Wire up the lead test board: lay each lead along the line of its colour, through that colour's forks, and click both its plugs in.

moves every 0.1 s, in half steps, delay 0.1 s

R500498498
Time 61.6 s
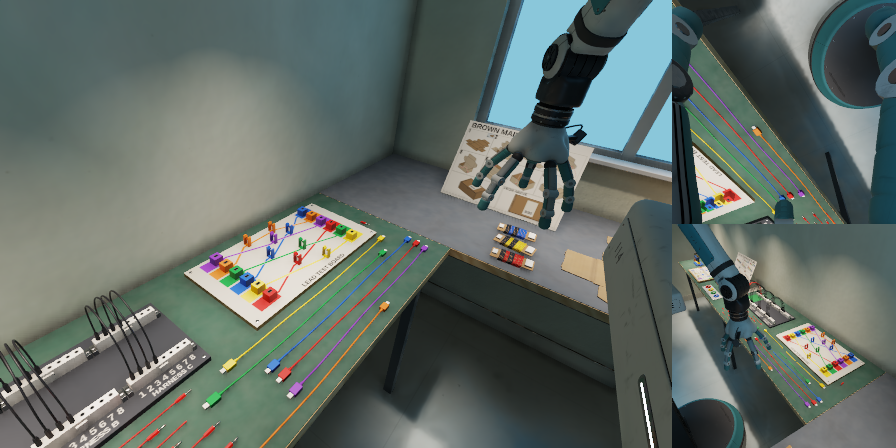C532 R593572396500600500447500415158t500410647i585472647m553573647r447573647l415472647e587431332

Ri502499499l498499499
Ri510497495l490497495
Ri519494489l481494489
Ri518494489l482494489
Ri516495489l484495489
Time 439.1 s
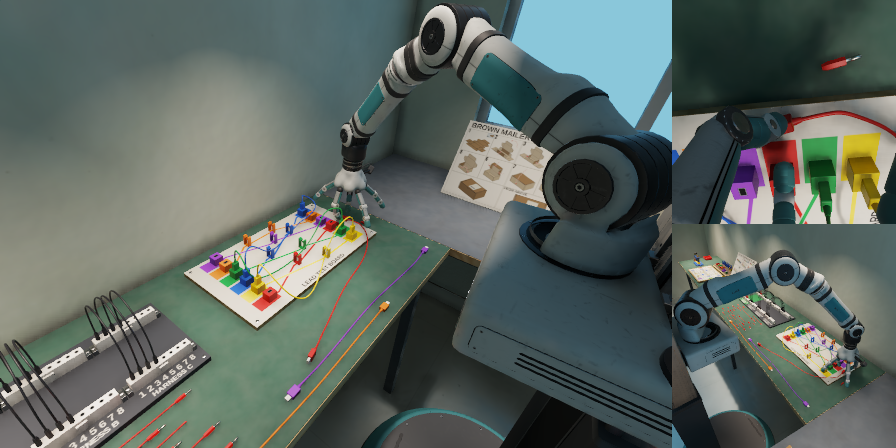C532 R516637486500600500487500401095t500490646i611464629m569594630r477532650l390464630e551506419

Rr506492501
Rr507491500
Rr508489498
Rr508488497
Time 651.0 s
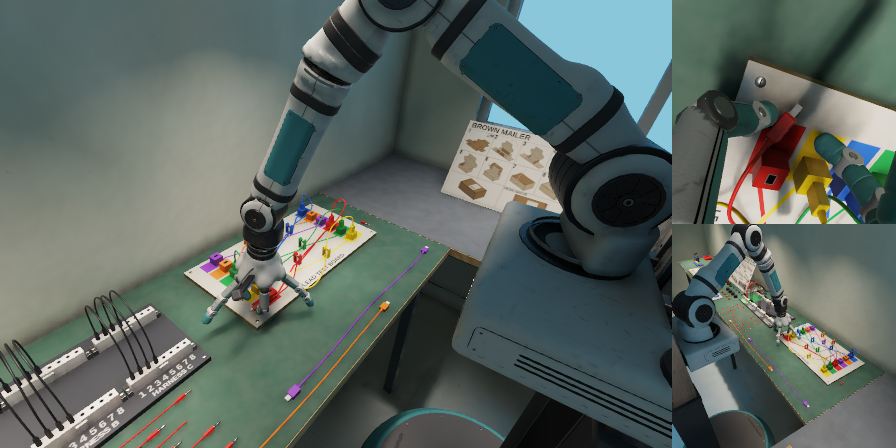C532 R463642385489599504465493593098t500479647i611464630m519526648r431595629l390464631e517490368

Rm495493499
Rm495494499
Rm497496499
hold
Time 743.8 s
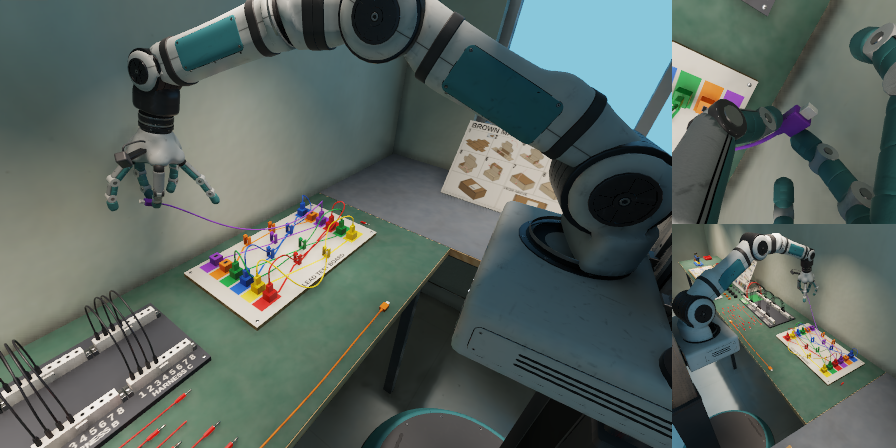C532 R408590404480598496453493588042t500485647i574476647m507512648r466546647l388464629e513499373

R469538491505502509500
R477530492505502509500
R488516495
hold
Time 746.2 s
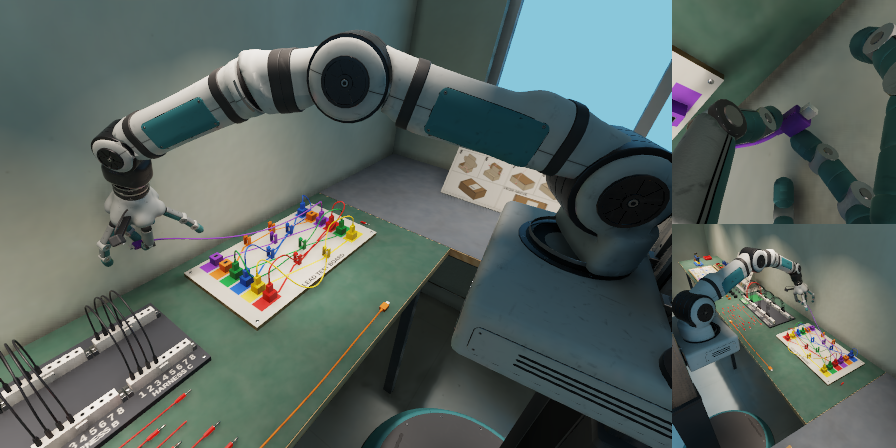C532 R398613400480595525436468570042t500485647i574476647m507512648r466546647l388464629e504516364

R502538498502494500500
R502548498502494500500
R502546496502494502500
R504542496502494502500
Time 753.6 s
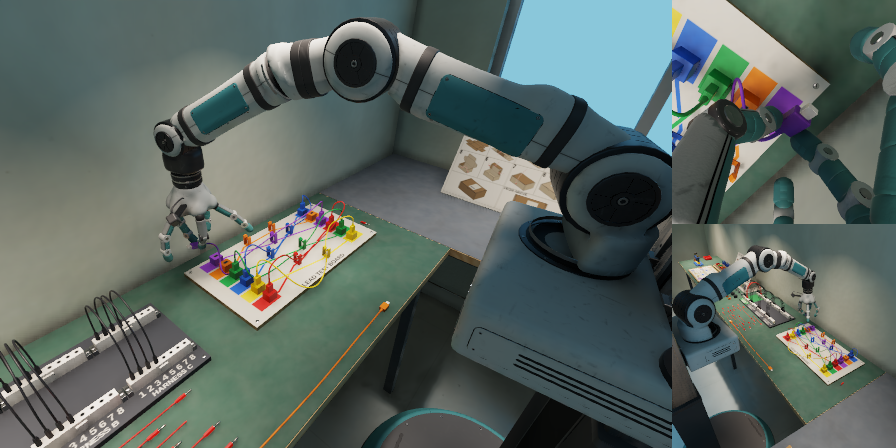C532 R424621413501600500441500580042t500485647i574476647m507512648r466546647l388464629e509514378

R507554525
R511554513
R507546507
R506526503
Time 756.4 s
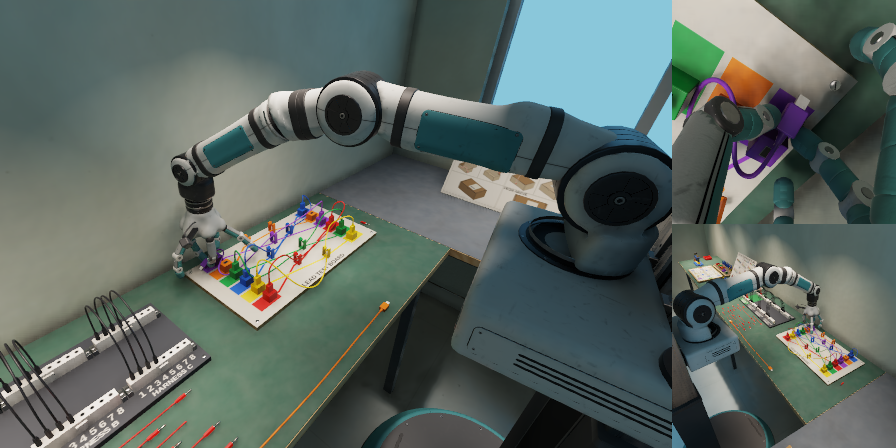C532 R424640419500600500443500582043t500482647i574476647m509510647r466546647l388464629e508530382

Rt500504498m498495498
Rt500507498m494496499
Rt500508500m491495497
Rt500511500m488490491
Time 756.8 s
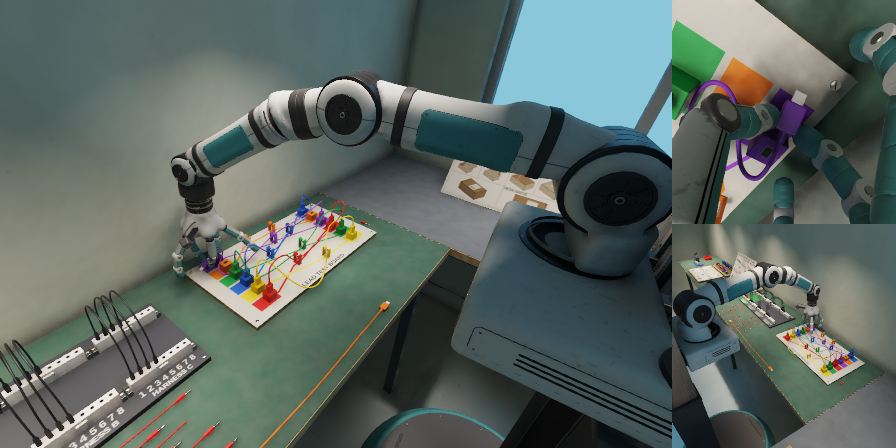C532 R424640419500600500443500582043t500482647i574476647m510509647r466546647l388464629e508530382

Rt500511499
Rt500512498
Rt500518493
Rt500522488
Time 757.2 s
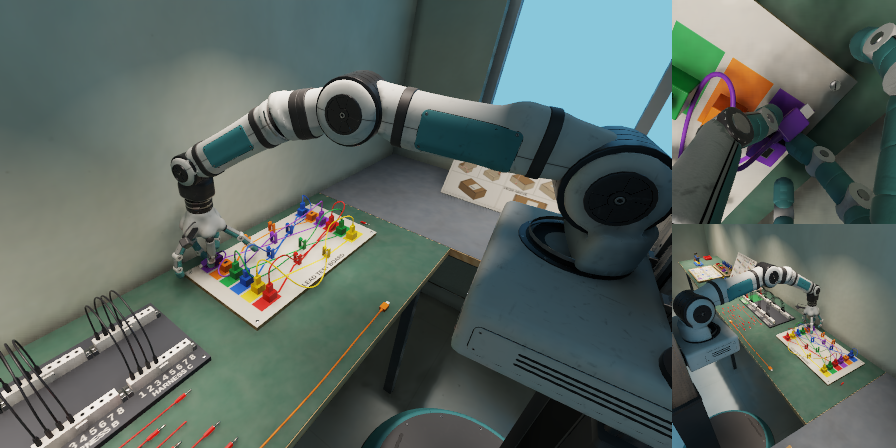C532 R424640419500600500443500582040t500485651i574476647m503511645r466546647l388464629e508530382

Rt500521486
hold
hold
hold
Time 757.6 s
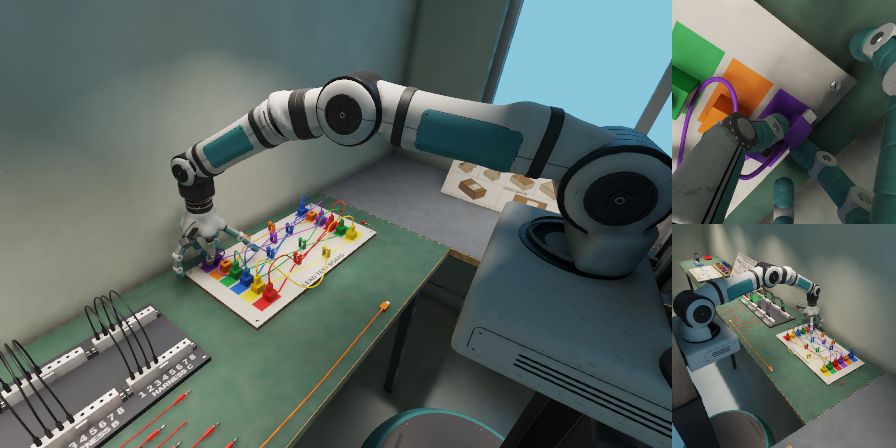C532 R424640419500600500443500582040t500493646i574476647m502519647r466546647l388464629e508530382

hold
hold
R505490494
R509482489
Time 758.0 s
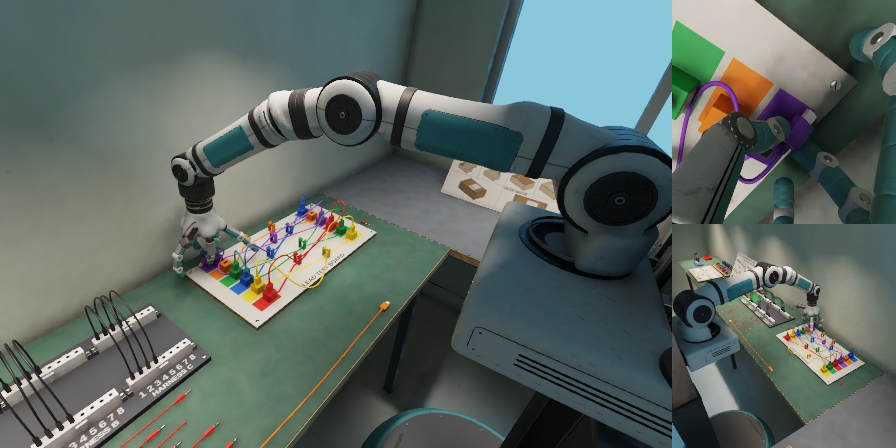C532 R424640419500600500443500582040t500494645i574476647m502520648r466546647l388464629e508530382

R512470497
R517462512
R525466527
R534478536
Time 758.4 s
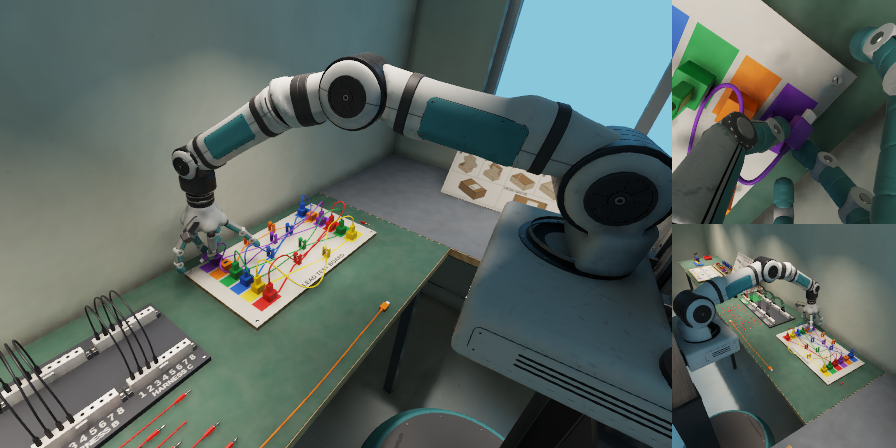C532 R427634419500600500443500582040t500494645i574476647m502520648r466546647l388464629e509523382

R538490538498502500500
R534496538
R527504529500500500500
R518508518
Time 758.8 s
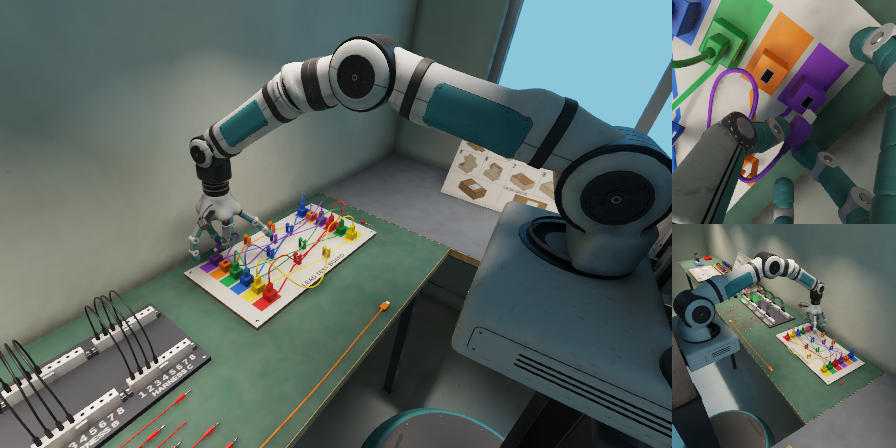C532 R434632427500600499444500583040t500494645i574476647m502520648r466546647l388464629e512518386

R511508507
hold
hold
hold
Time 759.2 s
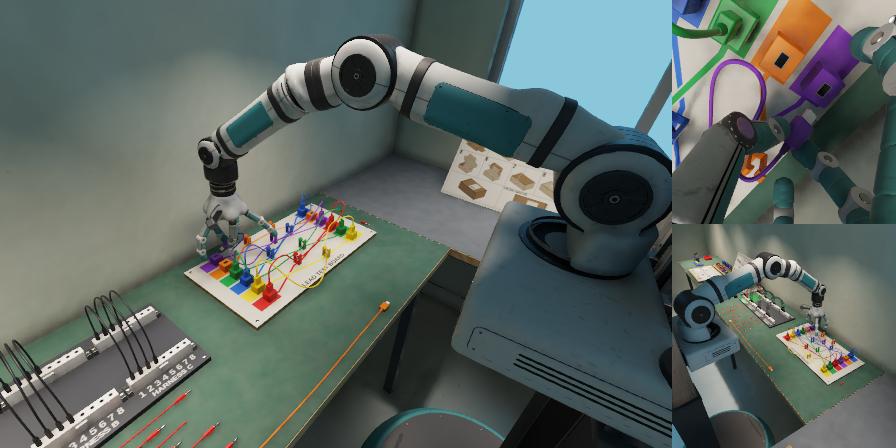C532 R436634429500600500444500583040t500494645i574476647m502520648r466546647l388464629e513518387

R506510505509486507500
R509522509517476514500
R510524505511482511500
R504518500
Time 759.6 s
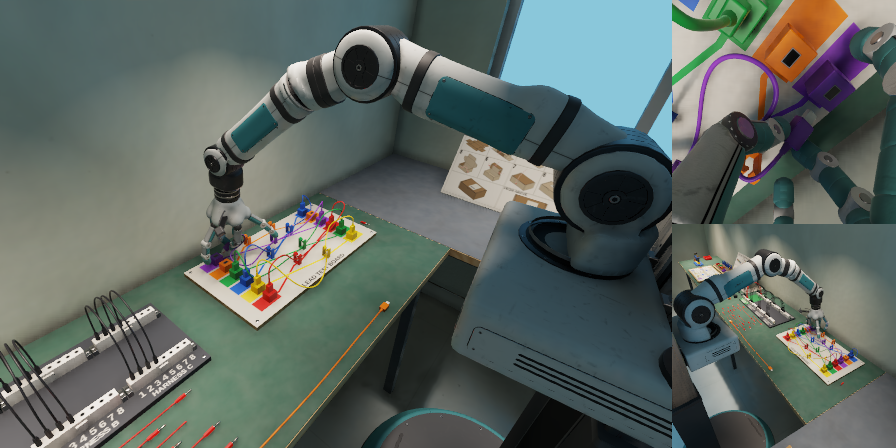C532 R437637431494600507435491576040t500494645i574476647m502520648r466546647l388464629e513515387

R500512498
R498502498
R499496494
R497494492
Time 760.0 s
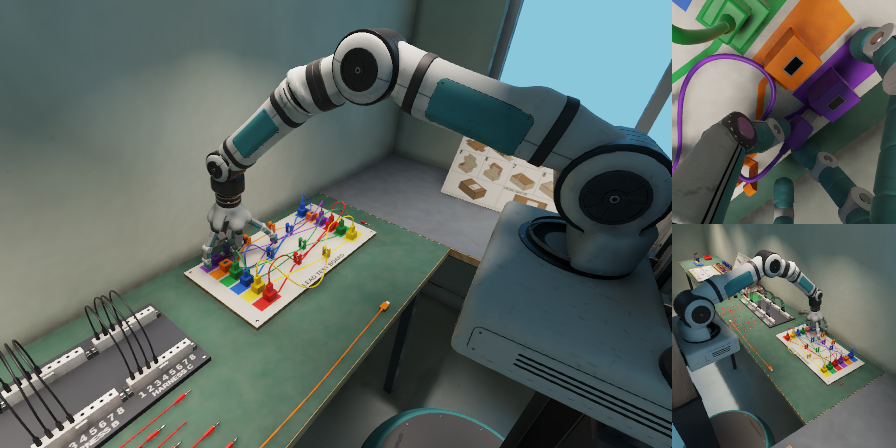C532 R436639430493600507435490575040t500494645i574476647m502520648r466546647l388464629e513516387

R495490491
R493484491
R491482489
R491482489
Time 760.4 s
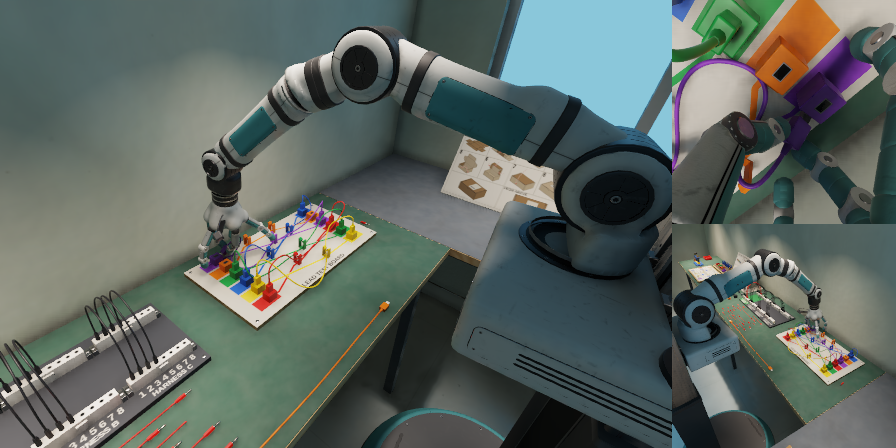C532 R434637428493600507435490575040t500494645i574476647m502520648r466546647l388464629e513515386

R489486487
R489490487
R493494489
R497498494
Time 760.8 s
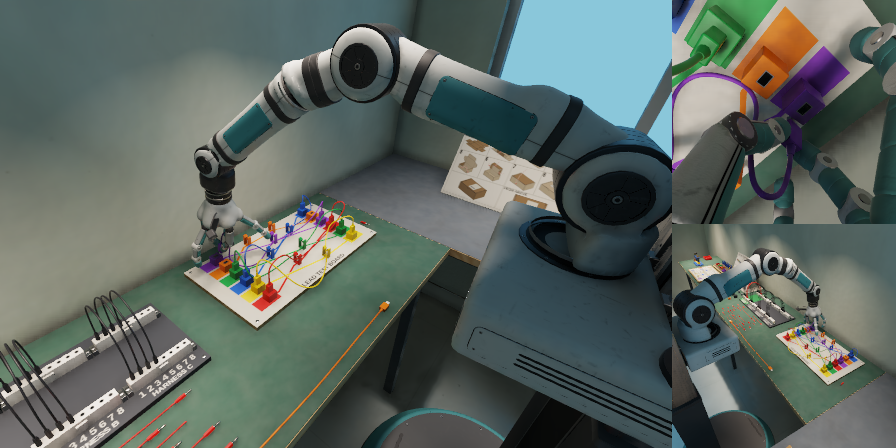C532 R432635426493600507435490575040t500494645i574476647m501521647r466546647l388464629e512514384

hold
R502494498500502500500
R506476505500510502500
R509458509500522502500
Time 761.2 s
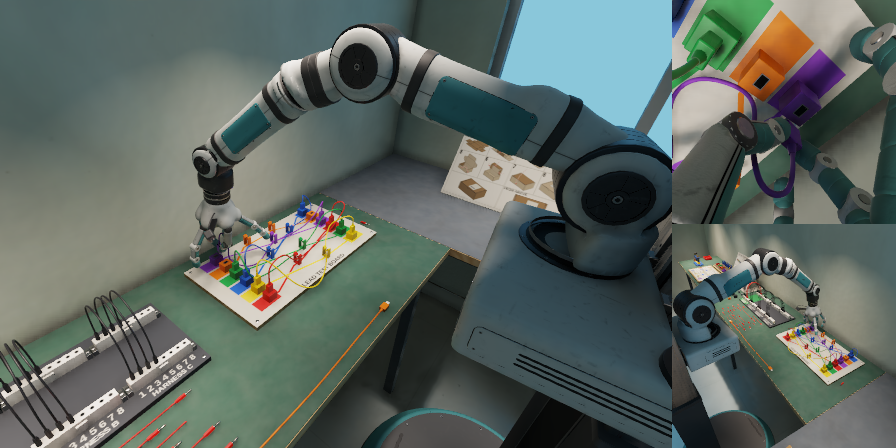C532 R432634425493600507436490576040t500495645i574476647m501521647r466546647l388464629e512514383

R509456509498544502500
R508466505498564504500
R504470502498574504500
R502470500498576504500
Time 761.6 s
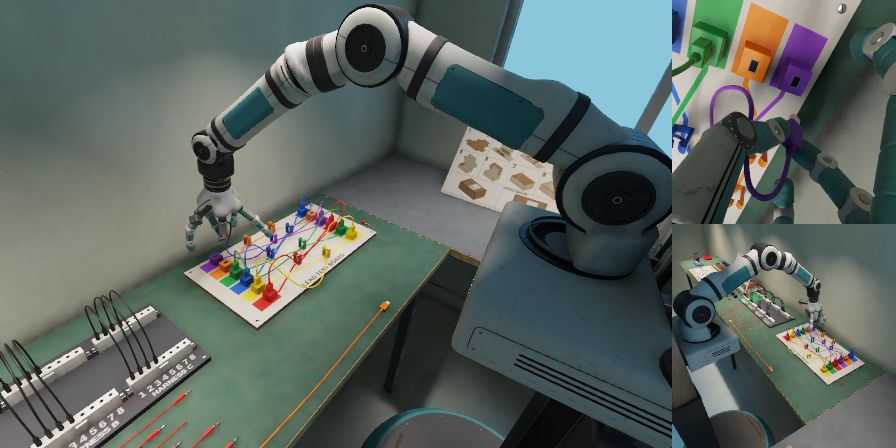C532 R433626427494599509469490594040t500495645i574476647m501521647r466546647l388464629e513509383

R502472500500578504500
R498474500500578504500
R493484491500576504500
R485494486502574502500
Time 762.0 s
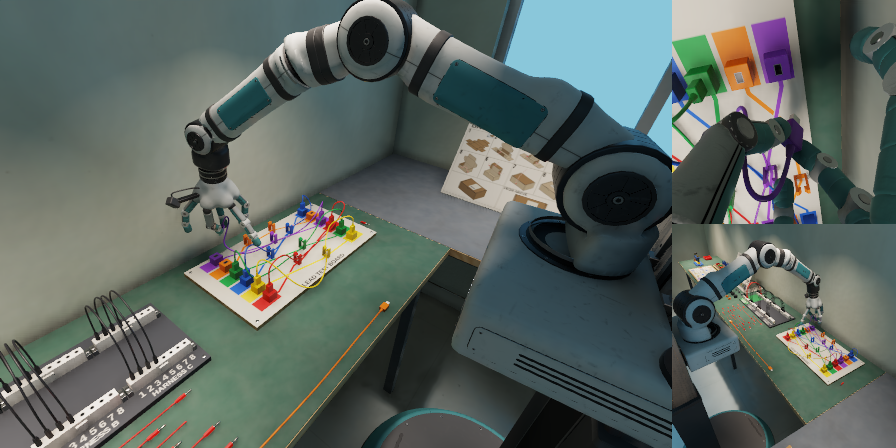C532 R432621427497599511527490596040t500495645i574476647m501521647r466546647l388464629e514506382

R486498484502564502500
R489498489500550502500
R497498494500528502500
hold
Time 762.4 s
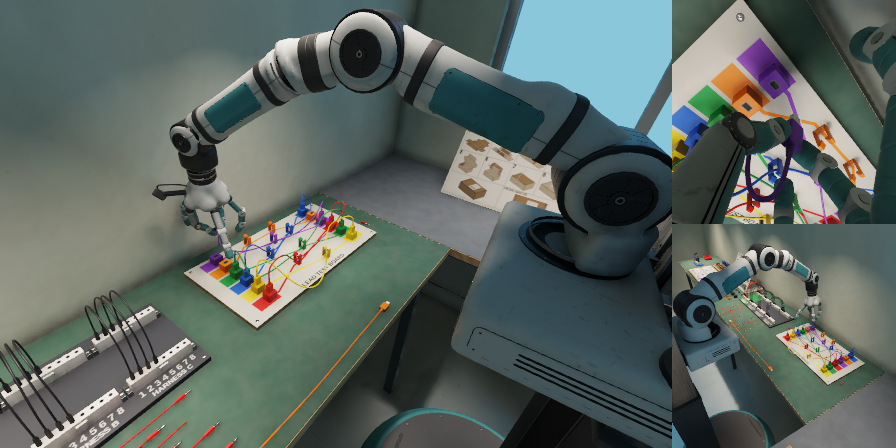C532 R429621424501599512565490576040t500495645i574476647m501521647r466546647l388464629e511510380

R502496500
hold
R502500500
R504516498500496502500
R506532497498494502500
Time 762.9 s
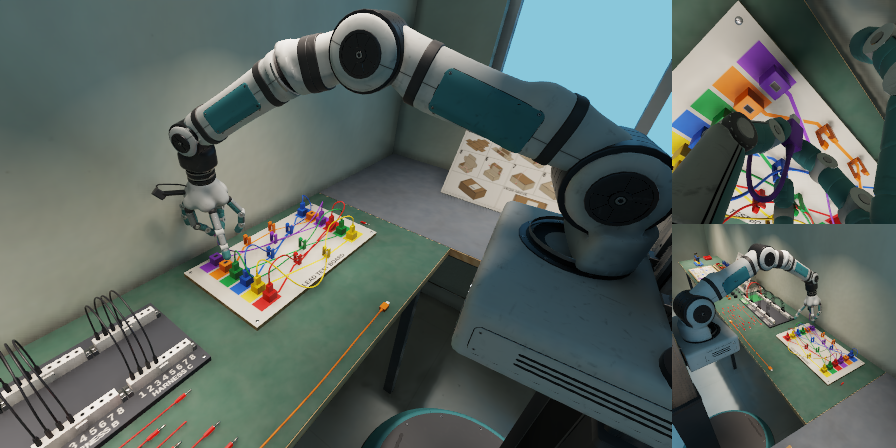C532 R429621423501599512566490575040t500495645i574476647m501521647r466546647l388464629e511510380

R507542495496494502500
R505542492498492502500
R501534490
R495524489
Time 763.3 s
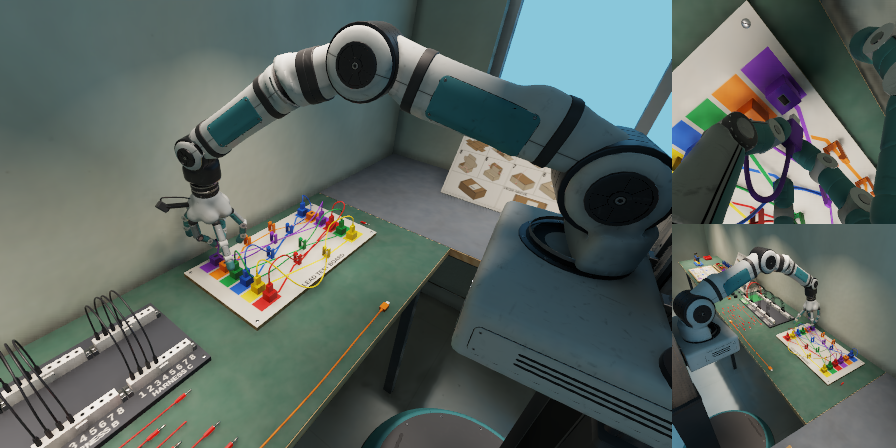C532 R429629422499599510562492578040t500495645i574476647m501521647r466546647l388464629e510514380

R497512494
hold
hold
hold
R500498502493500491500
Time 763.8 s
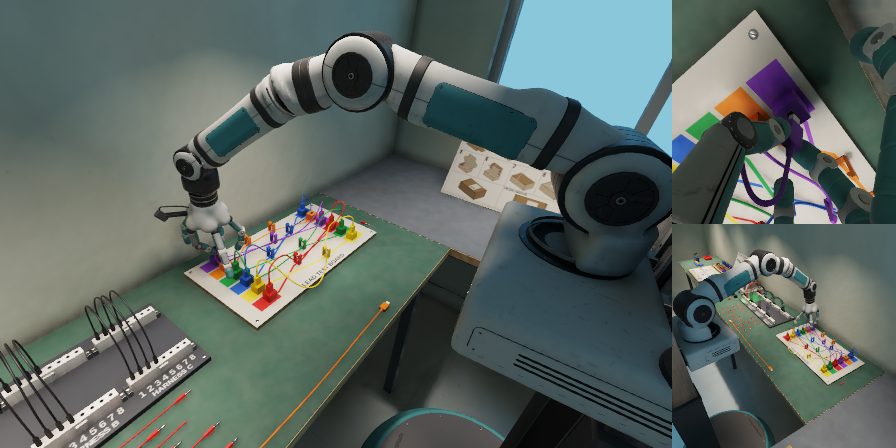C532 R428633421499599511561492579040t500495645i574476647m501521647r466546647l388464629e509517380

R496496504486500482500
R496498504486500480500
R500498502491500489500
R504500500
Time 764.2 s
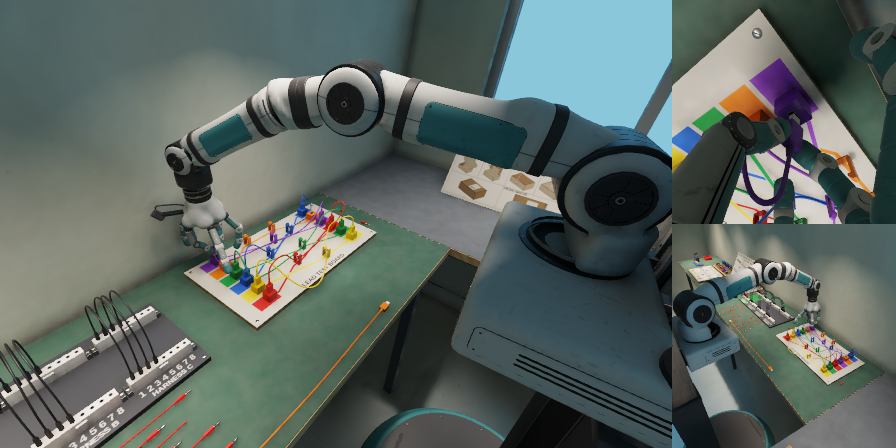C532 R427633421509600503561492579040t500495645i574476647m501521647r466546647l388464629e507529381

hold
hold
hold
hold
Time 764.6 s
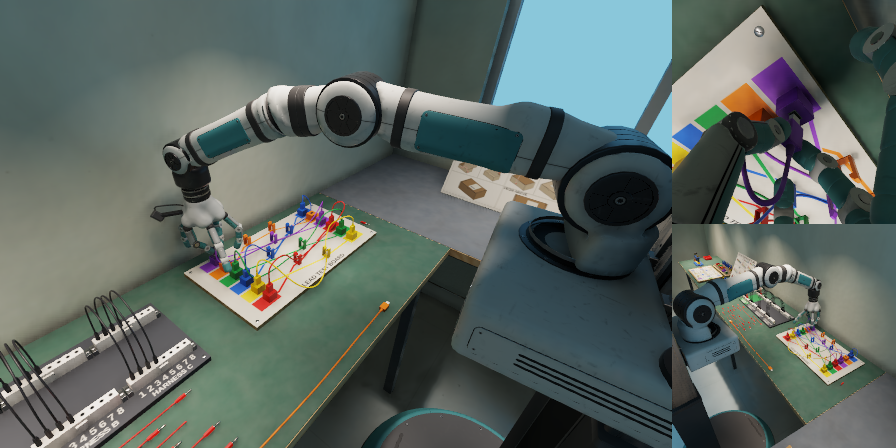C532 R428633421510599502561492579040t500495645i574476647m501521647r466546647l388464629e507531382

R502498500
hold
R502500500
R502502500
R504502500
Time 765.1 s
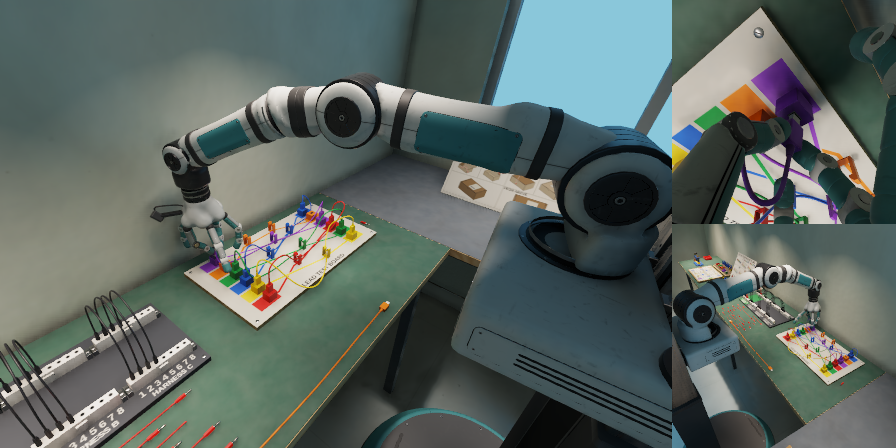C532 R427633421510599502561492579040t500495645i574476647m501521647r466546647l388464629e507531382

R504500500
hold
hold
R502498502
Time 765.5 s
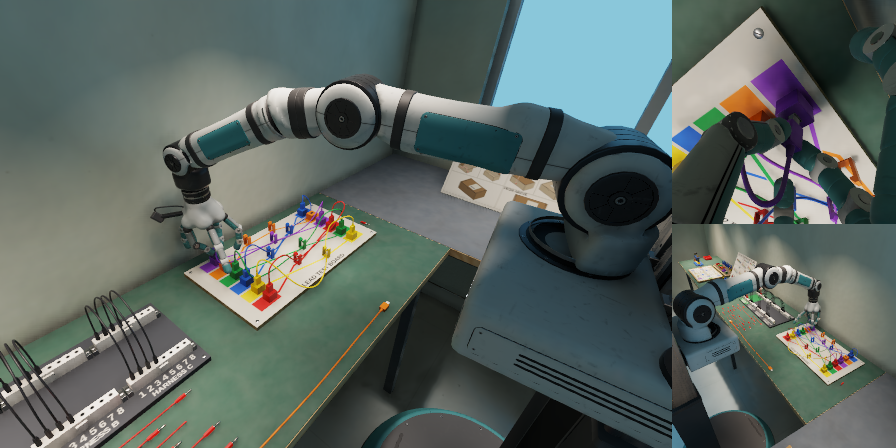C532 R428634421510599502561492579040t500495645i574476647m501521647r466546647l388464629e507532382

R502496502
R504496500
hold
R504498502
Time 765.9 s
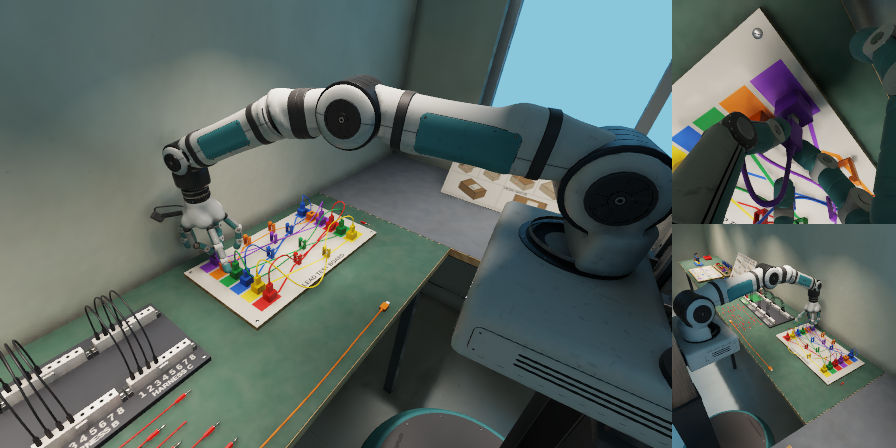C532 R428634421510599501561492579040t500495645i574476647m501521647r466546647l388464629e507532382

R504500502
R504502500
R504504500
hold
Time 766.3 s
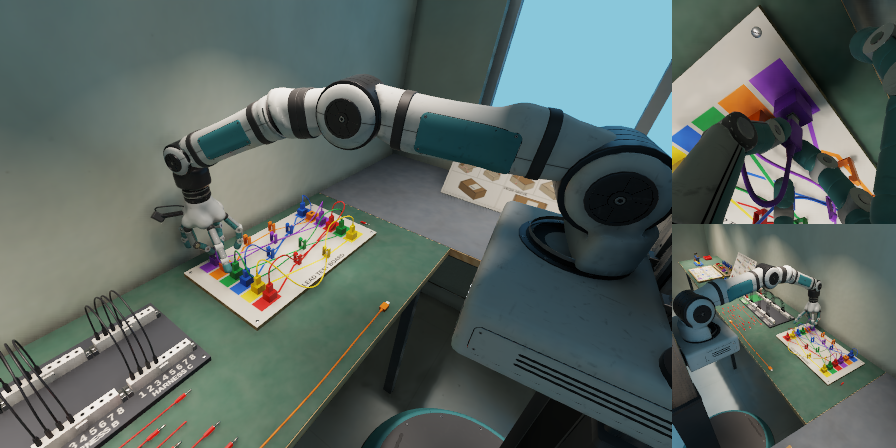C532 R428634421510599502561493579040t500495645i574476647m501521647r466546647l388464629e507532382

hold
R502502500
R502504498
hold
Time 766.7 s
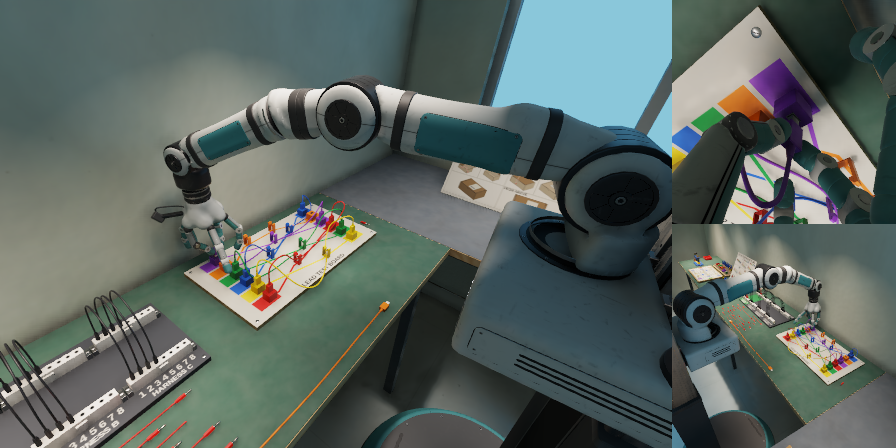C532 R428634421510599502561492579039t500495645i574476647m501521647r466546647l388464629e507532382

R504506500
hold
R504504500
hold
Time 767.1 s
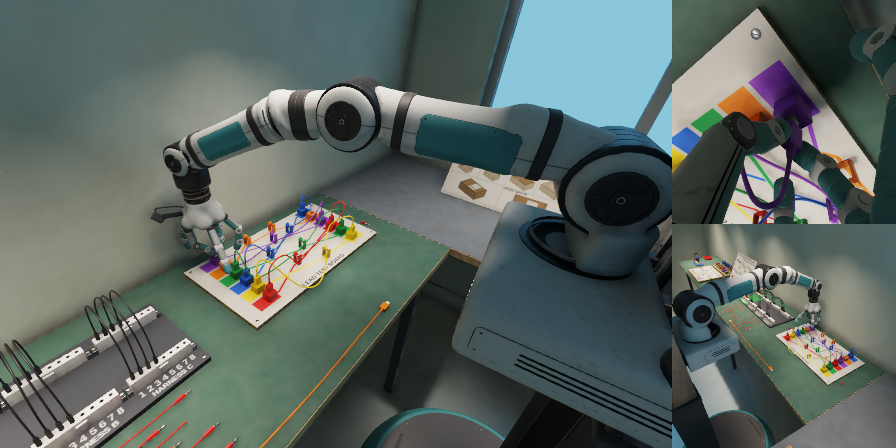C532 R427634421510599502561492579039t500495644i574476647m500521647r466546647l388464629e507533382

hold
hold
R502502500
R500502502
hold
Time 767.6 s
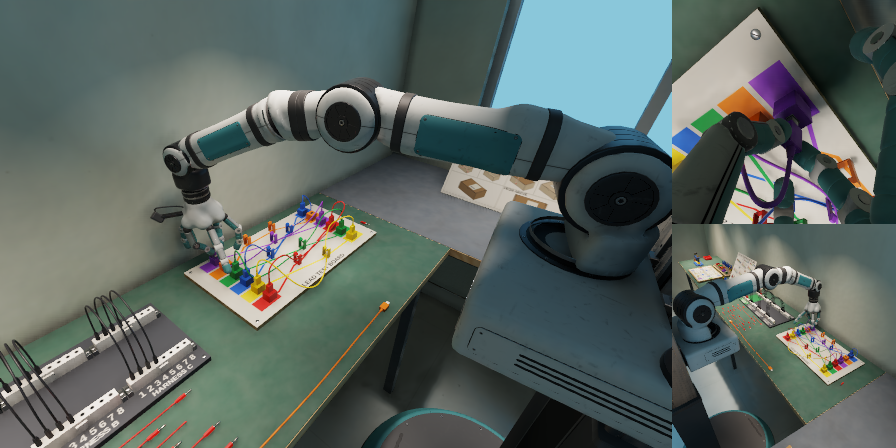C532 R427634421510599502561492579040t500495645i574476647m500521647r466546647l388464629e507533382

R502504502
R502504500
R502506500
hold
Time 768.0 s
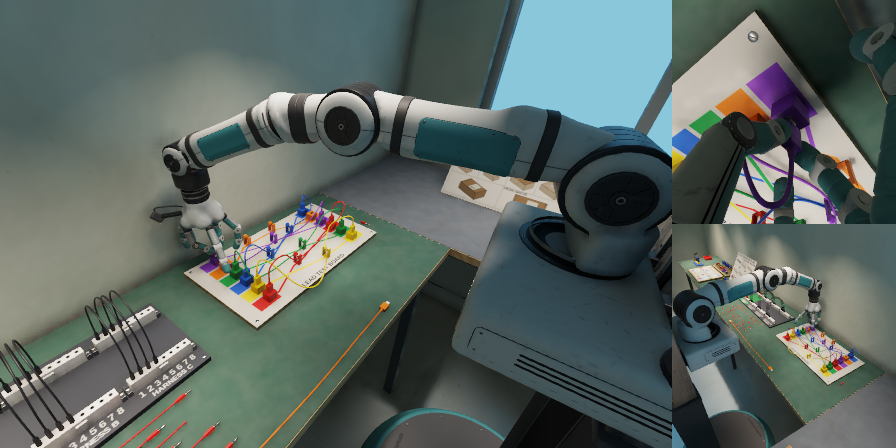C532 R427634422510599502561492579040t500495644i574476647m500521647r466546647l388464629e507534382

hold
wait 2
R502504498
hold
R504506498
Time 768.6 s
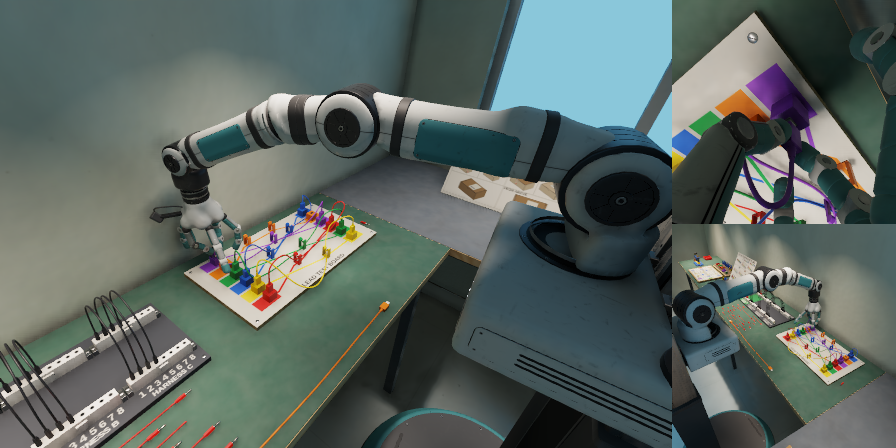C532 R427634422510599502561492579040t500495644i574476647m500521647r466546647l388464629e507535382

hold
R504508498
hold
hold
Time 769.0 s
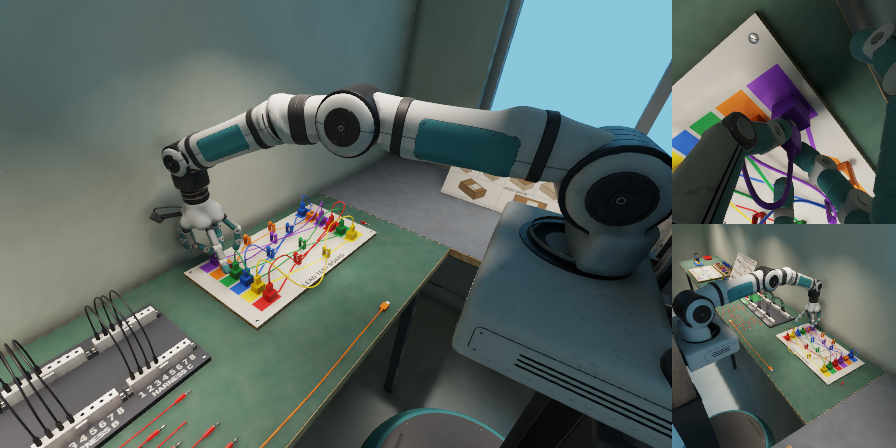C532 R427635421510599502561492579039t500496644i574476647m499521647r466546647l388464629e507535382

R502506500
hold
hold
R504506500
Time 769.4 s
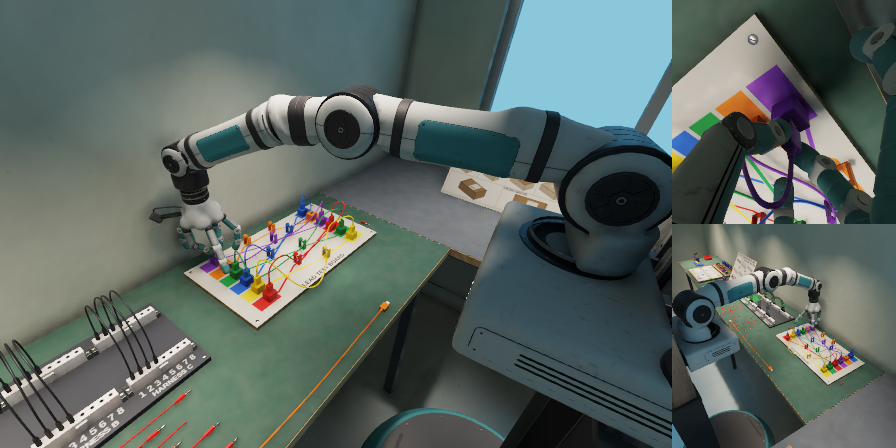C532 R426635422510599502561492579040t500496644i574476647m499521647r466546647l388464629e507536382

hold
hold
hold
R504506498500492500500
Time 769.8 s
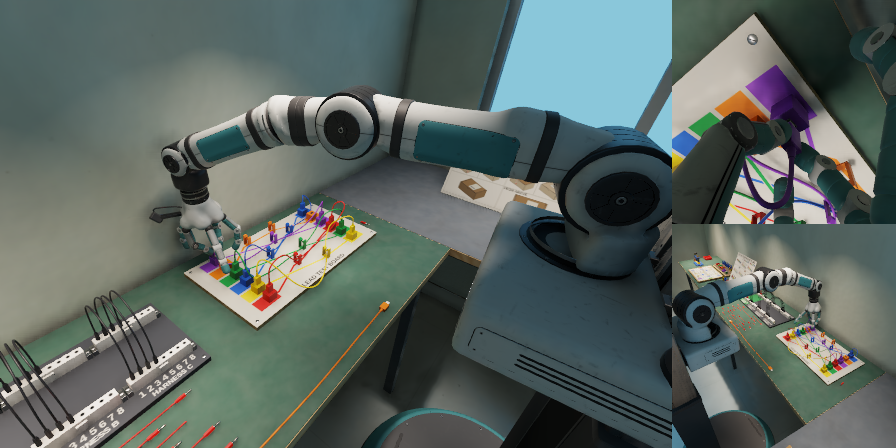C532 R426635422510599502561492579039t500496644i574476647m499521647r466546647l388464629e507536382

R504506498500486500500
R504506498500490500500
hold
hold
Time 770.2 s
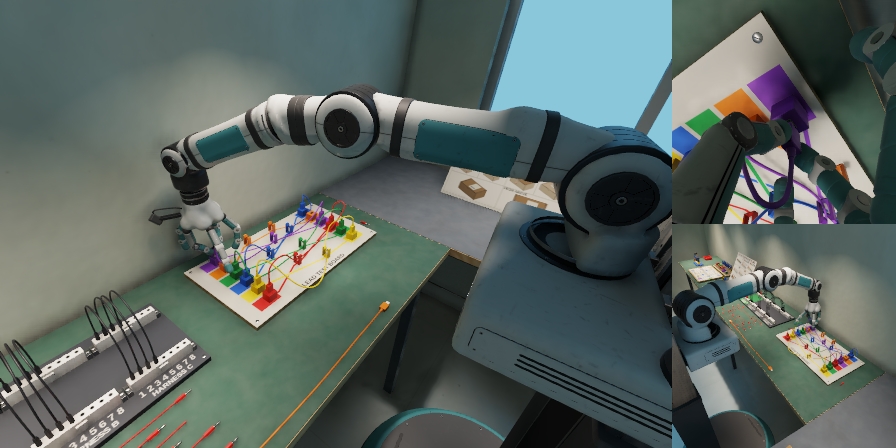C532 R426635421511599503555492583040t500496644i574476647m498521647r466546647l388464629e507535381

Rt500490500m504506500r507490501
Rr506493502
R504506500t500490499r506493502
Rt500489501m507504500r506492501
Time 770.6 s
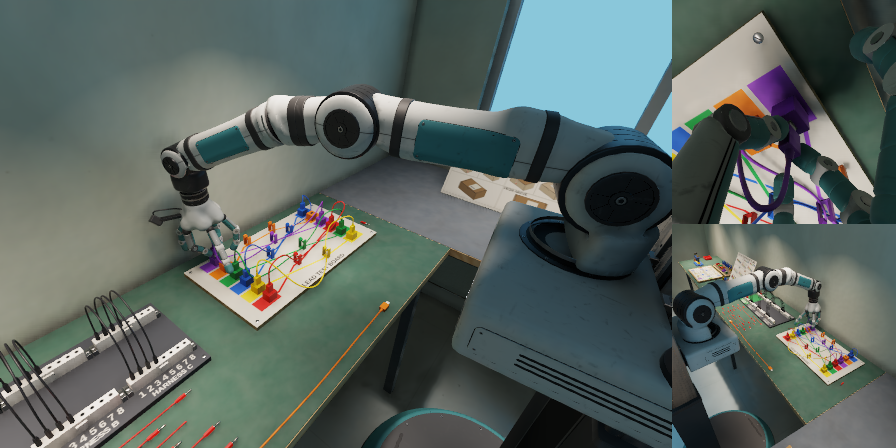C532 R427636421511599503555492583040t500489644i574476647m500524646r470540648l388464629e507536381

Rt500494502m511501500r507491500
Rt500498503m512500501r507490499
Rm510499501r507490499
Rm506499500r507490498
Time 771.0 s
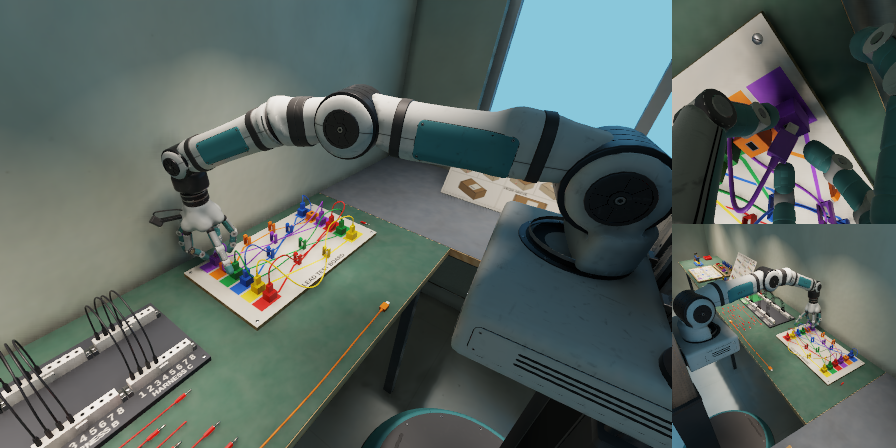C532 R427636421511599503555492583042t500480646i574476647m511526646r477531648l388464629e507535382

hold
Rm502499500
hold
hold
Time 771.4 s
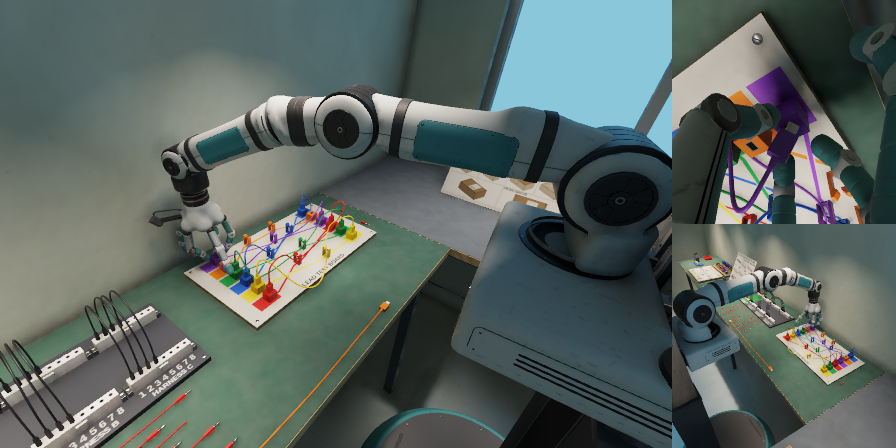C532 R427636422511599503555492583035t500482647i574476647m517525647r484522647l388464629e507535382

R506490503
R508480505
R508460505
R506444503
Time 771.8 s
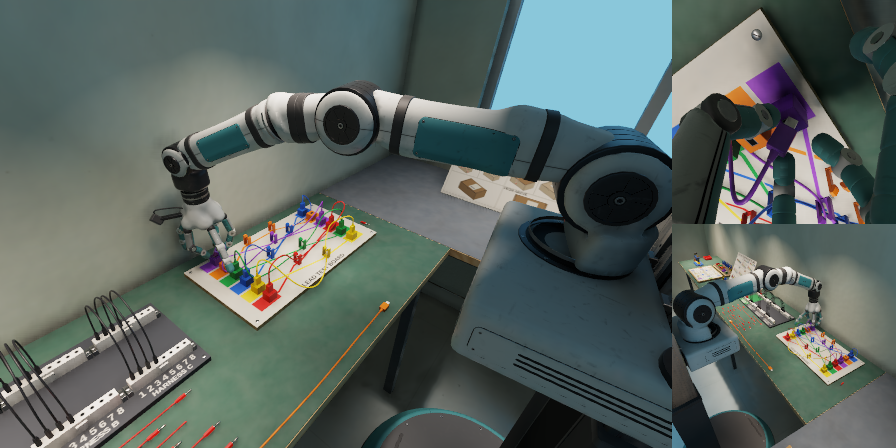C532 R427634422510599503555492583034t500482647i574476647m518525647r484522647l388464629e507533382

R504432500
R504432498500494500500
R509444495506464499500
R515462493512432499500
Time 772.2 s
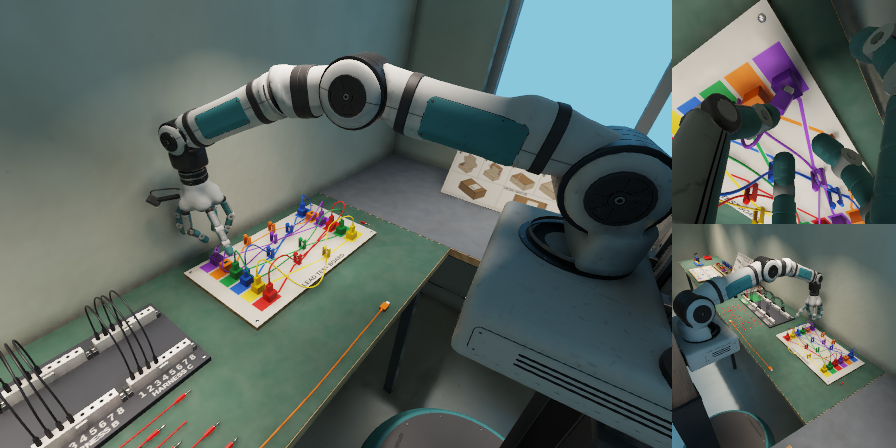C532 R427621422510599503554492584034t500482647i574476647m518525647r484522647l388464629e509522381

R517478492512428499500
R515488493512436499500
R513494493512442499500
R513494493510442497500
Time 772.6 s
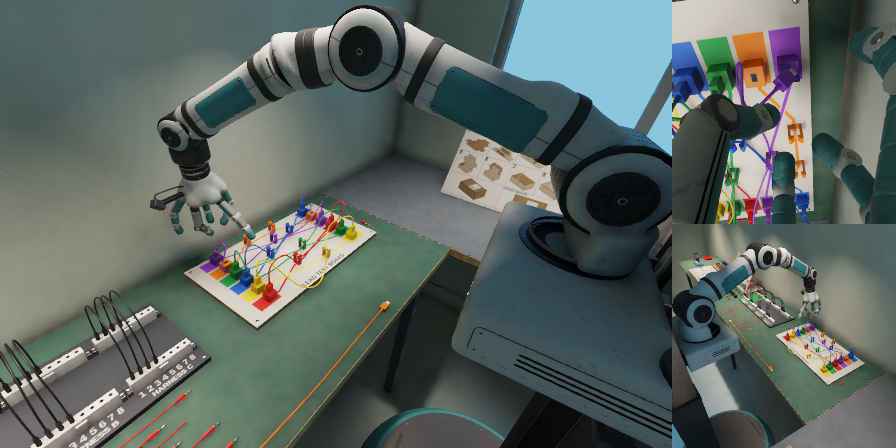C532 R430616421506599516507483598034t500482647i574476647m518525647r484522647l388464629e511508377

R515496495510442497500
R515498495510442499500
R515498493510444499500
R513498493510444499500
